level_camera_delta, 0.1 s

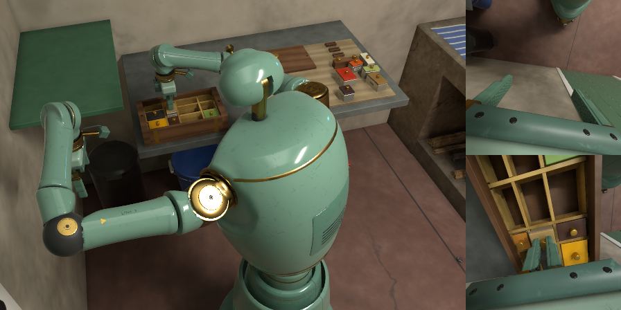R -248 1036 1257, 0 100 0, 26 0 -96, 12. L -419 896 789, 0 100 0, 18 0 -98, 110. Base. Camera 1124, -1 72 69, 100 2 0

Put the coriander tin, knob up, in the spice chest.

R501512500500500500488 L500500500 B500500500
